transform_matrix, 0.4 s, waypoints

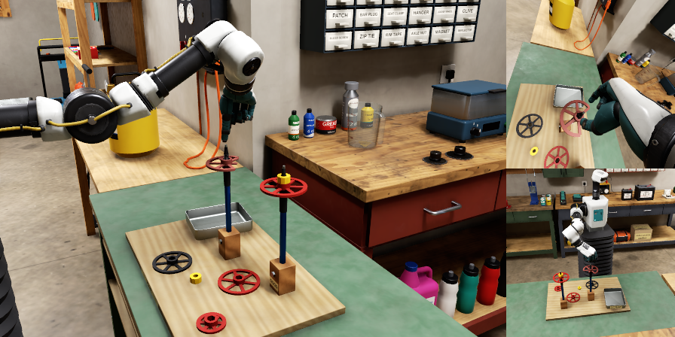R 657 -241 349, -14 11 -98, 62 78 0, 23, tips 15 20 124, 15 73 125, 7 43 74, -10 40 66, -21 39 59. Base. Camera 129 -1136 650, 52 78 -35, 83 -56 -1
matrix: -0.772 0.620 -0.141 0.657 0.610 0.785 0.112 -0.241 0.180 0.001 -0.984 0.349; gripper: 0.023; thumb: 0.015 0.020 0.124; index: 0.015 0.073 0.125; middle: 0.007 0.043 0.074; ring: -0.010 0.040 0.066; little: -0.021 0.039 0.059
base: 0.000 0.000 0.000

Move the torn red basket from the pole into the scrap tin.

matrix: -0.774 0.619 -0.134 0.655 0.610 0.785 0.106 -0.241 0.170 0.000 -0.985 0.286
